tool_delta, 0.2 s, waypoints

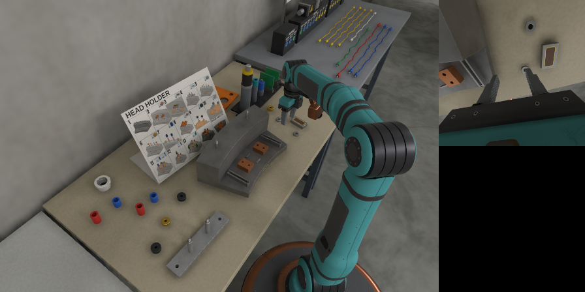R 296 852 989, 3 100 -5, 67 2 74, 56. Base. Camera 949, 0 72 70, 100 -1 0

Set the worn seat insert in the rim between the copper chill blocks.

R496570521499497505500 B500500500
